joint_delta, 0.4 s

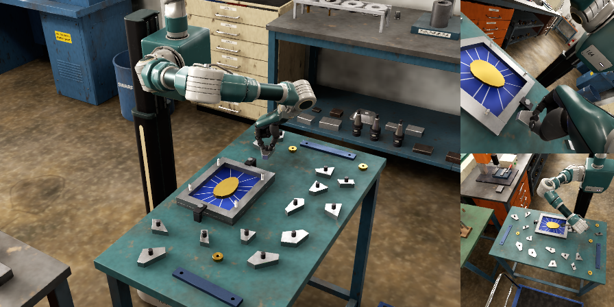R joints 108 30 -118 92 -46 95 49, 440 -103 99, 0 0 -100, -100 -5 0, 2, tips 15 35 124, 16 58 125, 7 45 63, -10 43 56, -22 41 51. Torso joints 648. Base. Camera 1051 -1425 993, -42 74 -53, 88 48 -3

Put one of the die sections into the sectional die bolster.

R539712444607522391682498t501510497i501490497m500500500r500501500l500500500 T501 B500500500
